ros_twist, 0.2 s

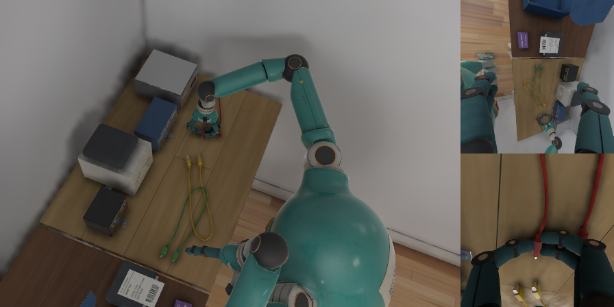R 510 -333 818, -2 9 -100, -95 -32 -1, 6, tips 0 -12 128, 12 12 128, -12 10 130. L 277 228 1186, 38 0 -92, 92 0 38, 126, tips 0 75 145, 12 -74 147, -12 -74 147. Base. Camera 253 540 2221, 8 -51 -86, -94 -33 11

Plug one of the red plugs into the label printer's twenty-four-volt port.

right_twist: {linear: {x: 0.000, y: 0.000, z: 0.000}, angular: {x: 0.00, y: 0.00, z: 0.00}}
right_gripper: {position: 0.000}
right_thumb: {thumb_x: 0.000, thumb_y: 0.007, thumb_z: -0.005}
right_index: {index_x: 0.000, index_y: 0.000, index_z: 0.000}
right_middle: {middle_x: 0.000, middle_y: -0.005, middle_z: -0.004}
left_twist: {linear: {x: 0.000, y: 0.000, z: 0.000}, angular: {x: 0.00, y: 0.00, z: 0.00}}
left_gripper: {position: 0.126}
left_thumb: {thumb_x: 0.000, thumb_y: 0.000, thumb_z: 0.000}
left_index: {index_x: 0.000, index_y: 0.000, index_z: 0.000}
left_middle: {middle_x: 0.000, middle_y: 0.000, middle_z: 0.000}
cmd_vel: {linear: {x: 0.000, y: 0.000}, angular: {z: 0.00}}
